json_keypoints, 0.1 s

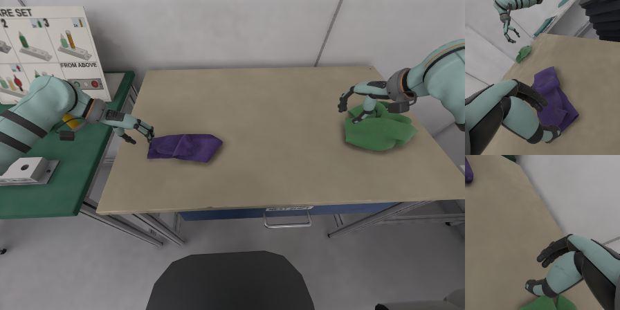R 487 -337 281, 0 0 -100, 93 36 0, 33, tips 12 17 104, 18 62 105, 4 62 106. L 497 249 191, 1 -14 -99, -7 99 -14, 37, tips 13 -15 104, 18 -64 105, 3 -64 105. Base. Head -3 49. Camera 138 -5 631, 55 -3 -83, -5 -100 1
{"right": {"points": [487.6, -336.9, 401.2, 462.7, -346.2, 281.2, 511.9, -327.2, 281.1], "thumb": [12.4, 16.7, 104.3], "index": [17.7, 62.0, 104.9], "middle": [3.6, 62.1, 105.5]}, "left": {"points": [495.8, 265.1, 309.9, 495.0, 276.8, 187.1, 498.7, 220.9, 194.8], "thumb": [12.8, -14.6, 104.3], "index": [17.9, -63.7, 105.3], "middle": [3.3, -63.9, 105.4]}, "base": [0.0, 0.0, 0.000], "head": [-0.051, 0.849]}

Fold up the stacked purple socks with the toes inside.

{"right": {"points": [486.5, -349.8, 401.8, 462.0, -358.8, 281.7, 511.7, -340.9, 281.9], "thumb": [12.5, 16.5, 104.7], "index": [17.7, 62.4, 105.0], "middle": [3.6, 62.6, 105.1]}, "left": {"points": [495.1, 263.2, 308.7, 494.2, 274.6, 186.0, 497.9, 218.8, 193.8], "thumb": [12.8, -14.7, 104.4], "index": [17.3, -63.7, 104.9], "middle": [3.8, -64.2, 105.0]}, "head": [-0.052, 0.852]}
